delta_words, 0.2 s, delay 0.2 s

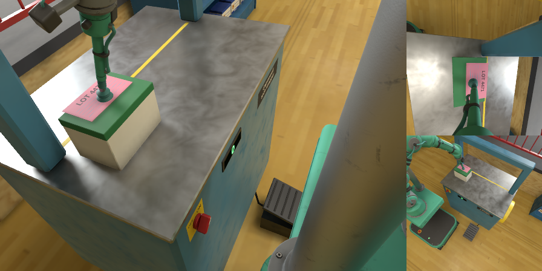R -228 362 460, -28 95 14, -92 -31 24, 40. Camera 1247, -6 73 68, 100 8 0

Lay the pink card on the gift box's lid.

R right 22 up 23 near 13 tipaway 1 cw 1 tipright 1
